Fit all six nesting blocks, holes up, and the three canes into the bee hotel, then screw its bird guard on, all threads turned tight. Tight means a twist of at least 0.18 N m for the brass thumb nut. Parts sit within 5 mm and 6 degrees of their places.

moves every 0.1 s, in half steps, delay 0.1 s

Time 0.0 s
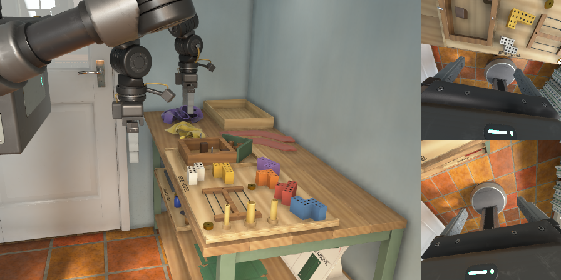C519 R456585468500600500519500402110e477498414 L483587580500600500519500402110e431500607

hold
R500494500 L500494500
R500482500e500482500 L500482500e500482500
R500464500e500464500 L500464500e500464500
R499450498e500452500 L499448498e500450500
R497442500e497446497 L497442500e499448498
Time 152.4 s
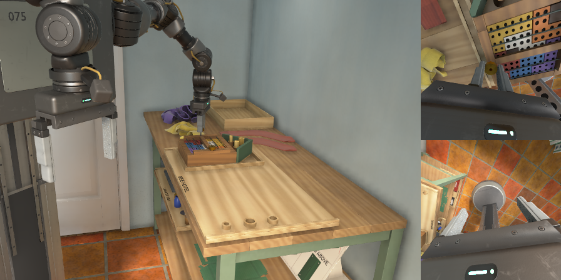C519 R448565398500600500444500417110e424478344 L495623630500600500476500403026e456507612

L497500500
L497502500
L496504498
L499506498
L500508497
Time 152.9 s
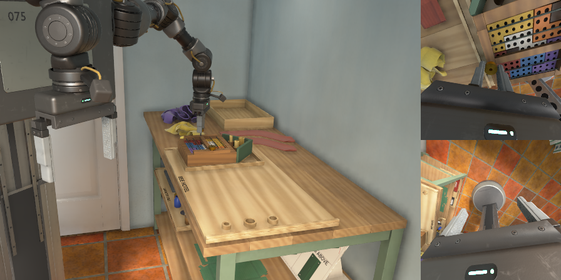C519 R448565398500600500444500417110e424478344 L494623630500600500476500403026e456507612

L502510499
L500510500
L498512501
L498508501
L497504500
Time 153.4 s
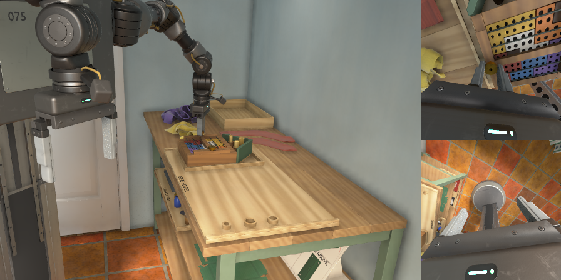C519 R448565398500600500444500417110e424478344 L494626630500600500476500403026e457509612

hold
hold
L499500498500544500500
L499502498500590500500
L497502500500618500500
L497502500500616500500
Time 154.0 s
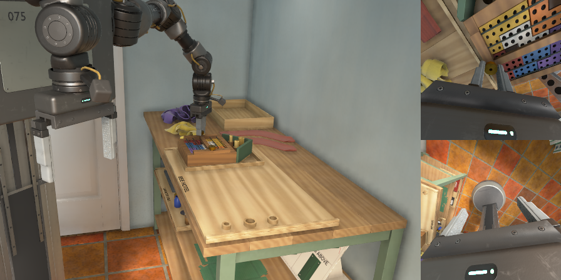C519 R447565398500600500444500417110e424478344 L494626630500600500451500413026e459507611

L497502500500592500500
L500502500500562500500
L500502500500546500500
L500502500500540500500
L498502501500540500500
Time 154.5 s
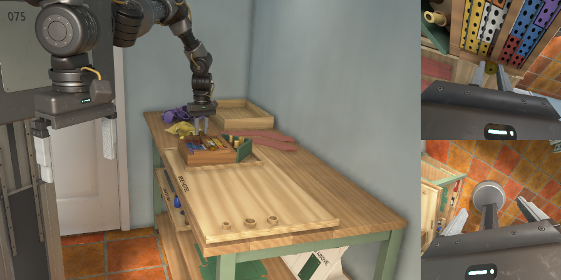C519 R448565398500600500444500417110e424478344 L494626630500600500406500465026e466503610

L498502501500546500500
L498502501500572500500e516494494
L500502500500600500500
L500502500500616500500
L500502500500622500500
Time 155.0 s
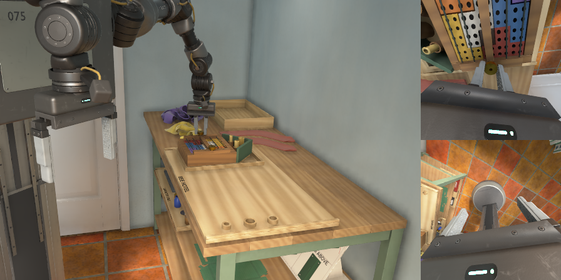C519 R448565398500600500444500417110e425478344 L494626630500600500402500518026e470501608

L500502500500622500500
L500502500500622500500e527496488
L500502500500622500500
L500502500500622500500
L500502500500622500500
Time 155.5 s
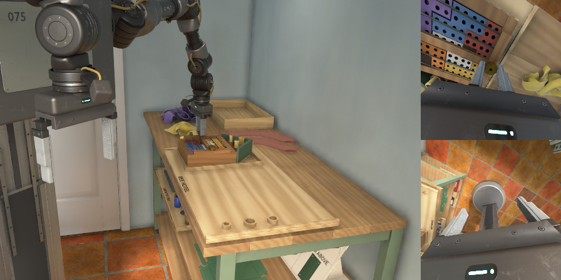C519 R448565398500600500444500417110e424478344 L494626630500600500464500593026e477500605

L500502500500622500500
L500502500500622500500e521502490
L500502500500618500500
L500502500500592500500
L500502500500564500500
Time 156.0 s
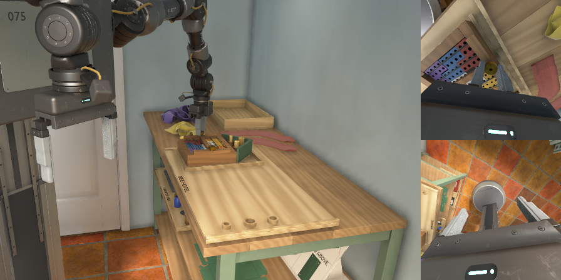C519 R448565398500600500444500417110e424478344 L494626630500600500560500580026e483499602

L499502498500544500500
L499502498500540500500
L499502498500540500500
L499502498500538500510
L499502498500524500500
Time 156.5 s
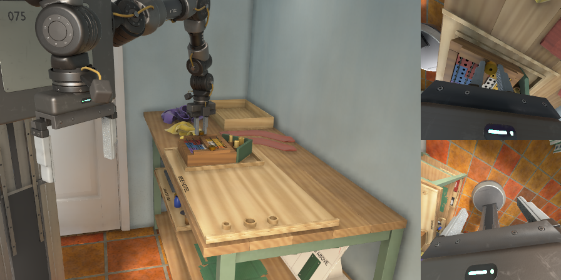C519 R448565398500600500444500417110e424478344 L494626630500600500589500546026e485500601

hold
hold
L501498502500492500500
L501498502500454500500e487496506
L500498500500410500500
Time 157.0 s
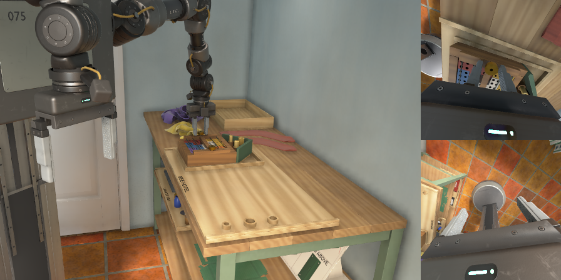C519 R448565398500600500444500417110e424478344 L494626630500600500593500537036e485500601

L499500498500384500500
L499500498500378500500
L500500500500376500500
L500500500500378500500e476502512
L500500500500378500500
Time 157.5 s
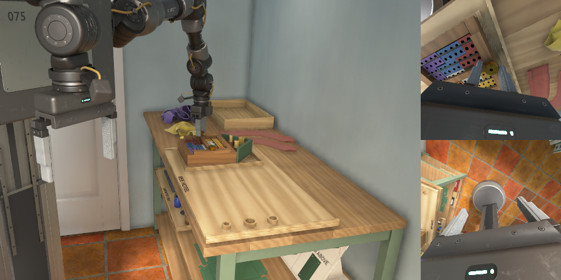C519 R448565398500600500444500417110e424478344 L494626630500600500528500596036e481499603

L500500500501376502500
L500500500501378502500e473504512
L500498500500378500500
L500498500500376500500
L498500501500378500500
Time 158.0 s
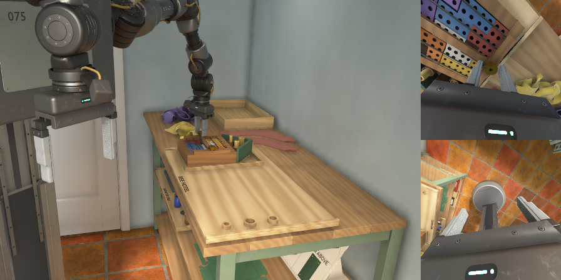C519 R448565398500600500444500417110e424478344 L494626630500600500431500573036e474500606

L500500500500378500500
L500500500500378500500e465514514
L499500498500378500500
L500500500500376500500
L499500498500376500500
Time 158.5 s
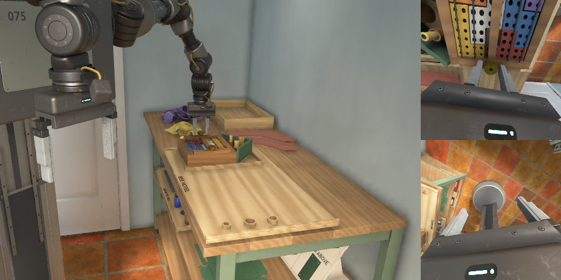C519 R448565398500600500444500417110e424478344 L494626630500600500403500478036e466503609

L500498500500376500500
L500498500500378500500e464524510
L500500500500378500500
L500500500500378500500
L500498500500378500500
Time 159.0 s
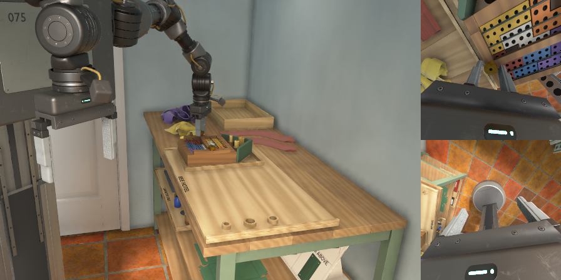C519 R448566398500600500444500417110e424478344 L494626630500600500471500404036e458508612

L500500500498378501500
L502500499500378500500e471540506
L500500500500376500500
L499500498500384500500
L497500500500424500500
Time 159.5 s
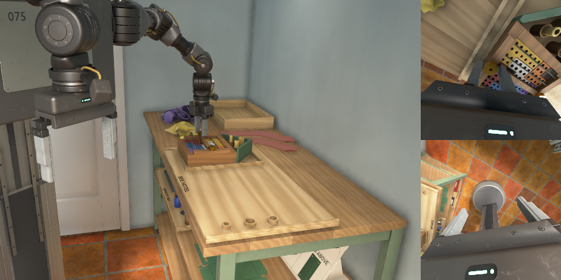C519 R448565398500600500444500417110e424478344 L494626630500600500568500427036e450517613

L500500500500468500500
hold
L500500500500500500485
hold
hold
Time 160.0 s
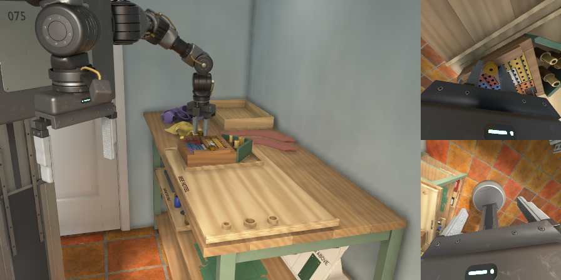C519 R448565398500600500444500417110e425478344 L494627630500600500589500454032e448520613

hold
L500498500500508500500
L500498500500546500492
L500498500500590500500
L500498500500616500500
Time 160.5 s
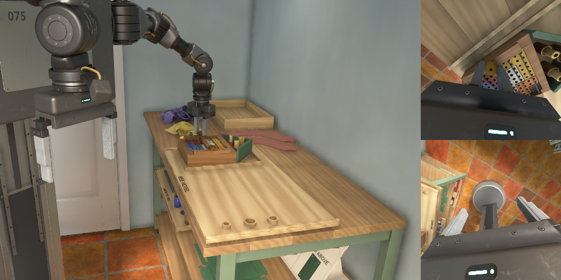C519 R448565398500600500444500417110e424478344 L494627630500600500578500438027e449519613

L500498500500624500500
L500498500500624500500
L500498500500622500500
L500498500500622500500
L500498500500624500500e530474493
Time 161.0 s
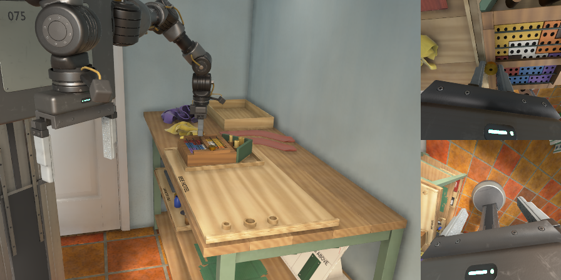C519 R448565398500600500444500417110e425478344 L494627630500600500477500403027e458509612

L500498500500624500500
L500498500500622500500
L500498500500622500500
L499498498501622502500
L499498498501624502500
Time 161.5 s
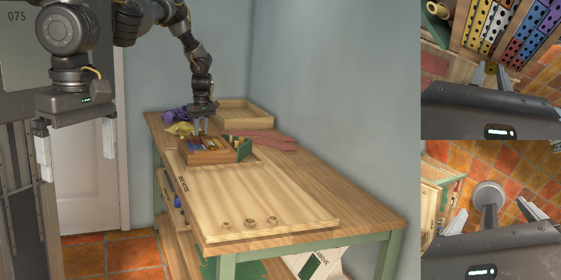C519 R448565398500600500444500417110e424478344 L494627630500600500408500462027e465504610

L499498498500622500500e528488490
L499498498500622500500
L499498498500624500500
L499498498500622500500
L499498498500622500500
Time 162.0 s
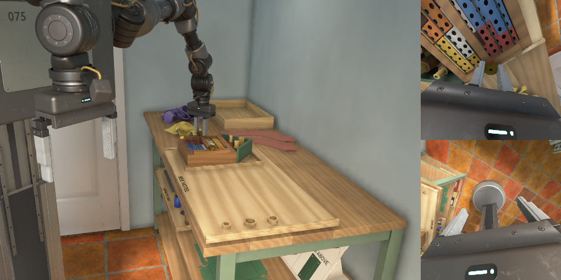C519 R448565398500600500444500417110e424478344 L494627630500600500421500561027e473501607

L499498498500622500500
L499498498500624500500e524500491
L499498498500622500500
L499498498500618500500
L499498498500594500500
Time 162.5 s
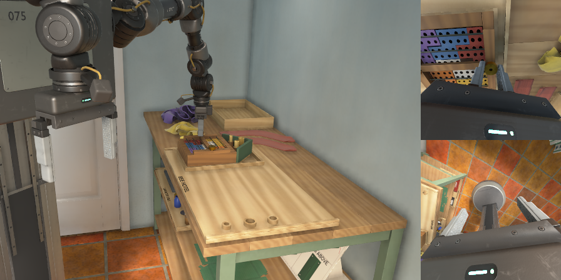C519 R448565398500600500444500417110e424478344 L494627630500600500512500599027e479500604

L499498498500564500500
L499498498500546500500
L499498498500540500500
L497498500500540500500
L498498501500546500500
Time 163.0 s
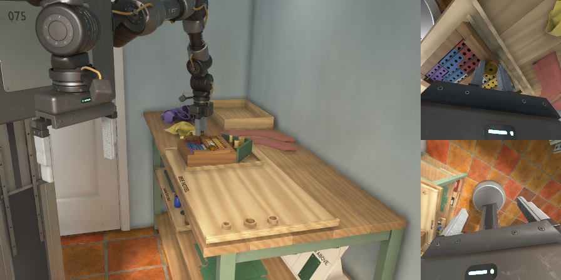C519 R448565398500600500444500417110e424478344 L494627630500600500562500578027e483500602

L500498500500572500500e507502496
L500498500500592500500
L500498500500572500500
hold
hold
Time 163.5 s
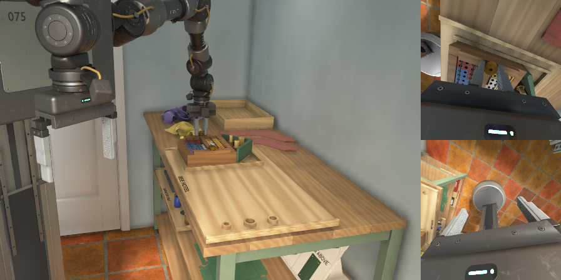C519 R448565398500600500444500417110e424478344 L494627630500600500593500536027e485500601

hold
hold
hold
hold
hold
hold
L500496500500500500510
L500496500500500500509
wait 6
L499502498500476500500
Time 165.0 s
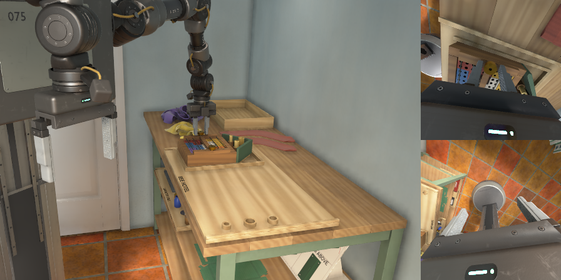C519 R448565398500600500444500417110e424478344 L494626630500600500593500536036e485500601

L500502500500432500500
L500500500500396500500e484498508
L500498500500382500500
L499500498500378500500
L499500498500378500500e476500512
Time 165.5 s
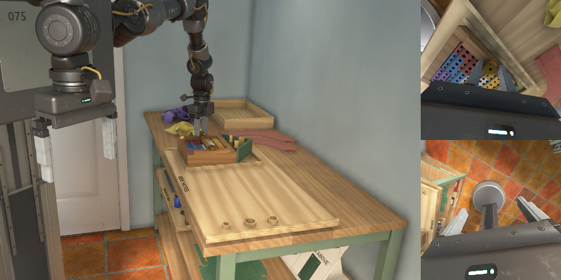C519 R448565398500600500444500417110e424478344 L495626630500600500557500582036e483499602

L500500500500380500500
L500498500500378500500
L498500501500378500500
L498500501500378500500e469504513
L500500500500378500500
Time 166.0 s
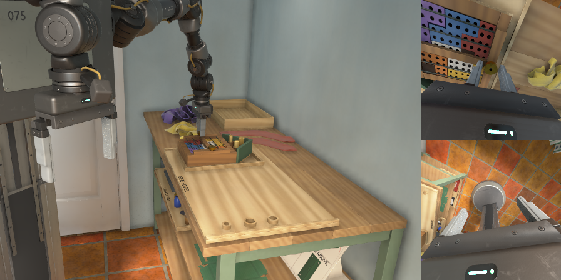C519 R448565398500600500444500417110e425478344 L494626630500600500459500591036e477500605

L499498498500378500500
L499498498500378500500
L500500500500378500500
L500500500500378500500e465516514
L500500500500378500500
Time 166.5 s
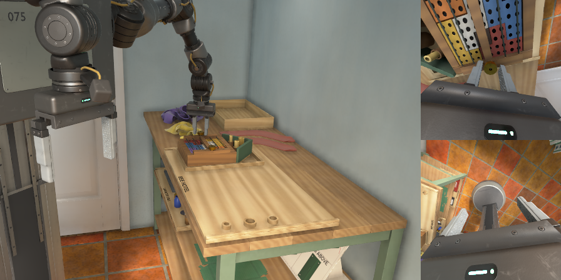C519 R448565398500600500444500417110e424478344 L494626630500600500401500511036e470502608

L500500500500378500500
L500500500498378501500
L500498500500378500500
L500498500500378500500
L500500500500378500500e464528510
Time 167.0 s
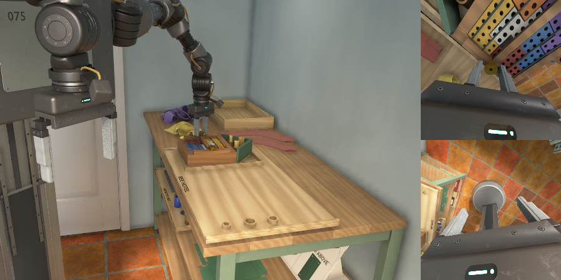C519 R448565398500600500444500417110e424478344 L494626630500600500440500420036e461506611

L500500500500378500500
L500500500500378500500
L499500498500380500500
L499500498500404500500
L500498500500448500500
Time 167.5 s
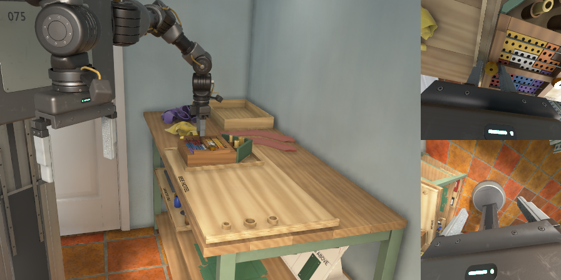C519 R448565398500600500444500417110e424478344 L494626630500600500539500408036e453513613

L500498500
hold
L502500499500502500486
hold
L500500500500500500500
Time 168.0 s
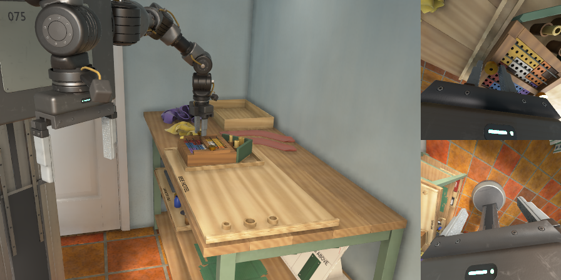C519 R448565398500600500444500417110e424478344 L494626630500600500559500419036e451515613

hold
L499500498500500500491
hold
L499500498500526500500
L500500500500570500500
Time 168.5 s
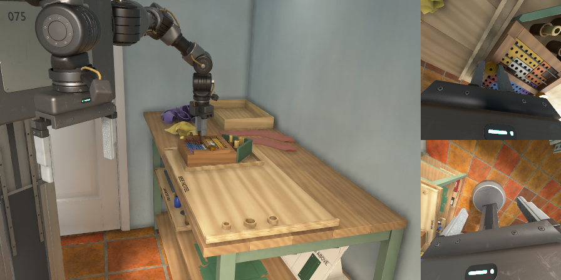C519 R448565398500600500444500417110e424478344 L494626630500600500558500419026e452515613

L500500500500606500500
L500500500500620500500e527472495
L500500500500622500500
L498500501500622500500
L498500501501622502500
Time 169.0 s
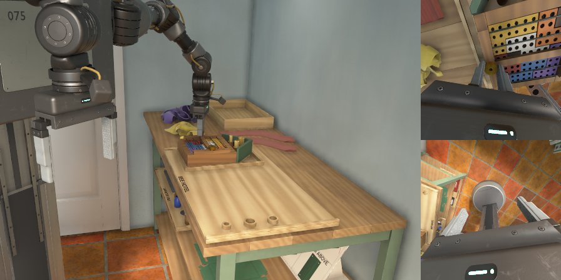C519 R448565398500600500444500417110e425478344 L494626630501600500472500404026e457509612

L498500501501622502500
L498500501501624502500
L500500500500622500500e531484490
L500500500500624500500
L500500500501624502500
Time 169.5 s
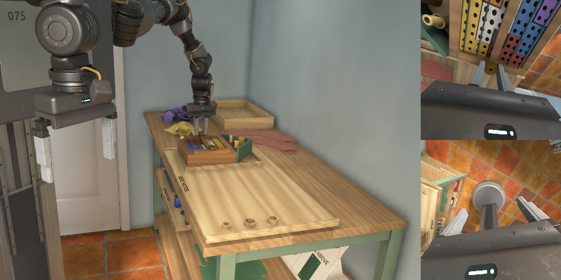C519 R448565398500600500444500417110e425478344 L494626630500600500403500476026e466503609

L498500501501606502500
L500500500500576500500
L500500500500552500500
L500500500500542500500
L500500500500540500500
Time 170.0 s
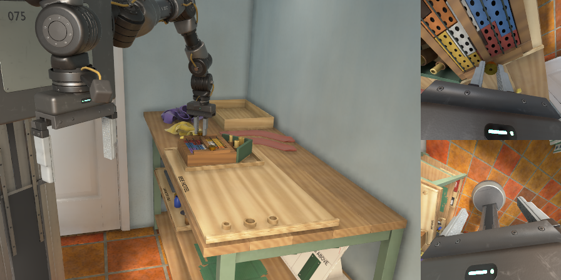C519 R448565398500600500444500417110e425478344 L494626630500600500411500546026e472501607

L500500500500540500500
L500500500500558500500
L500500500500588500500e515496493
L500500500500610500500
L500500500500620500500
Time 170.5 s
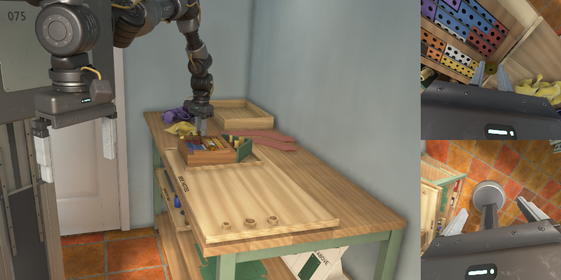C519 R448565398500600500444500417110e424478344 L494626630500600500448500585026e476500606

L500500500500622500500
L500500500500624500500
L500500500500624500500e518498490
L500500500500624500500
L500500500500622500500
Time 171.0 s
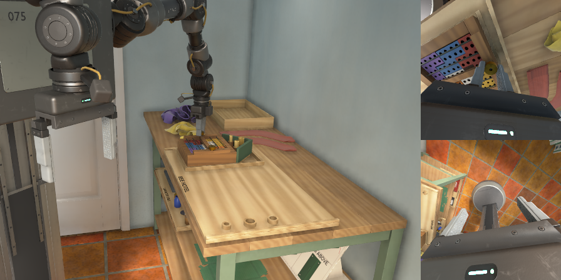C519 R448565398500600500444500417110e424478344 L494627630500600500547500588026e482500603

L500500500500622500500
L500500500500622500500
L500500500500624500500
L500500500500600500500
L500500500500554500500
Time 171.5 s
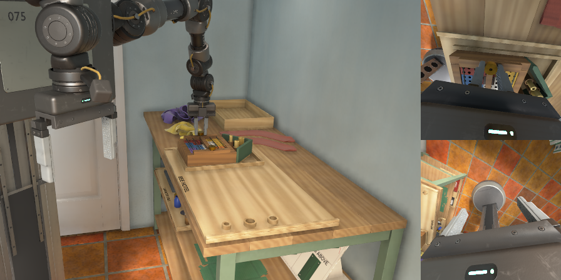C519 R448565398500600500444500417110e424478344 L494627630500600500600500505026e486500601

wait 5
L500502500
hold
hold
L499502498500500500510
hold
hold
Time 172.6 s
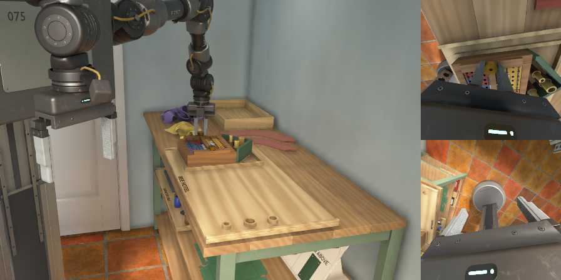C519 R448565398500600500444500417110e424478344 L494627630500600500600500490026e487500600

hold
hold
hold
L500498500500474500500e491498505
L500500500500430500500
L500500500500396500500
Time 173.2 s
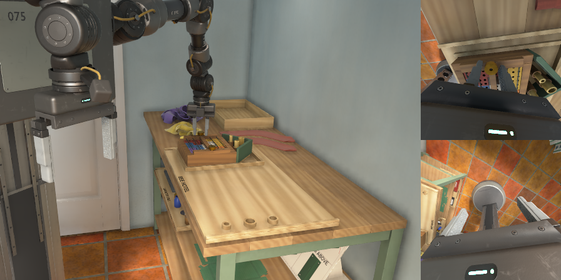C519 R448565398500600500444500417110e424478344 L494627630500600500600500495036e487500600

L498500501500382500500
L501498502502378499500
L500498500500376500500e478496511
L500498500500376500500
L500500500500378500500
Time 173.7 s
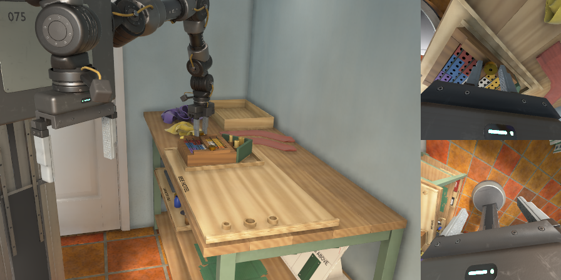C519 R448565398500600500444500417110e424478344 L494627630500600500561500579036e483500602

L498500501500378500500
L500500500500378500500e476502512
L500500500500376500500
L499500498500378500500
L499500498500378500500
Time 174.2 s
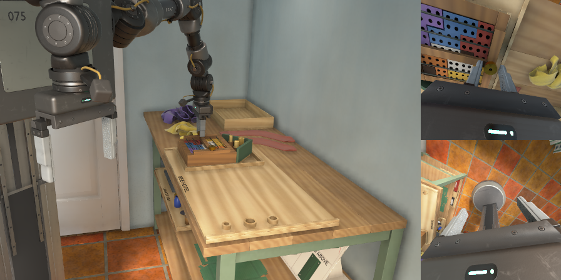C519 R448565398500600500444500417110e424478344 L494627630500600500462500593036e478500605

L500498500501380502500e468508514
L500498500500380500500
L500500500500378500500
L497500500500376500500
L502500499500378500500
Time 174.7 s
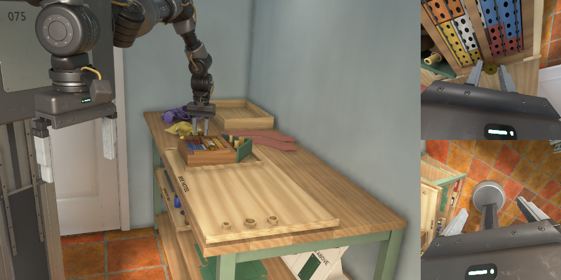C519 R448565398500600500444500417110e424478344 L494627630500600500401500515036e470502608

L500498500500378500500
L500500500500378500500
L497500500500378500500e461524512
L500500500500378500500
L500498500500378500500
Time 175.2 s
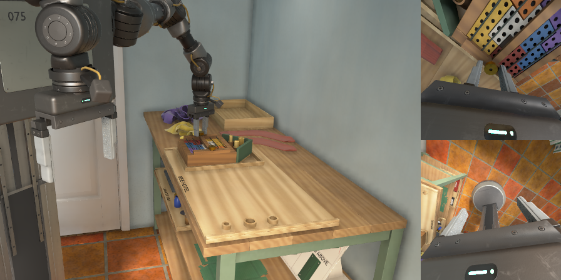C519 R448565398500600500444500417110e424478344 L494627630500600500437500422036e462506611

L500500500500380500500
L500500500500378500500
L502500499500378500500
L500498500500404500500
L499500498500448500500
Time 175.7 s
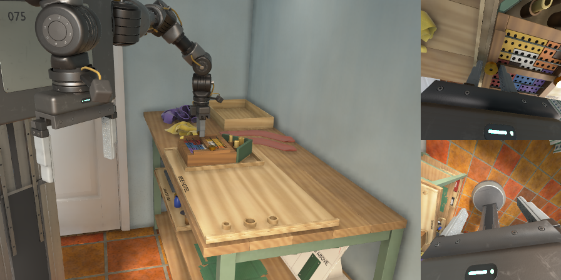C519 R448565398500600500444500417110e424478344 L494627630500600500536500407036e454513613

hold
hold
L500498500500500500485
hold
hold
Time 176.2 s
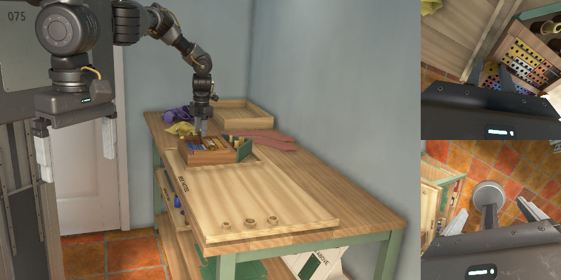C519 R448565398500600500444500417110e424478344 L494627630500600501557500418031e452515613

L500500500
L500500500500526500500
L500500500500570500492
L500500500500608500500
L500500500498620501500e527474495
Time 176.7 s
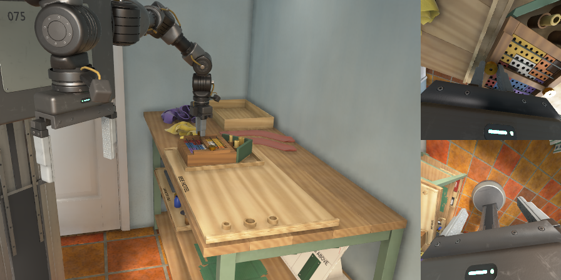C519 R447565398500600500444500417110e424478344 L494627630500600500540500408026e454513613

L500500500498622501500
L500500500500622500500
L500500500500624500500
L500500500500624500500
L500500500500624500500
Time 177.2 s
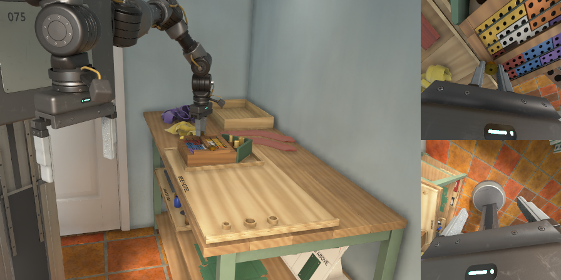C519 R447565398500600500444500417110e424478344 L494627630500600500441500419026e461507611

L500500500500622500500
L500500500500622500500
L500500500501622502500
L500500500500624500500e529490488
L500500500500624500500
